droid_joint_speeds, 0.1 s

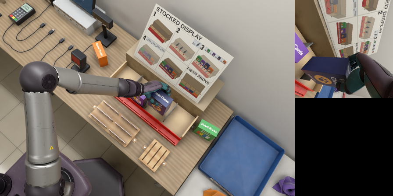R joints -36 53 -37 103 82 -21 -79, 615 -78 283, 5 -70 -71, 100 -1 8, 49, tips 15 13 125, 21 76 126, 4 78 125, -13 79 121, -28 73 109. Torso joints 924. Base. Camera 229 -215 1322, 31 17 -94, 61 -79 7

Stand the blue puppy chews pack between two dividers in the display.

[0.11, 0.37, 0.18, -0.12, -0.34, -0.15, 0.54, 0.64, 0.000, 0.000, 0.000, 0.000, 0.000, 0.000, 0.000, 0.000, 0.000, 0.000, 0.000, 0.000, 0.000, 0.000, 0.000, 0.000, 0.000, 0.000, 0.00]
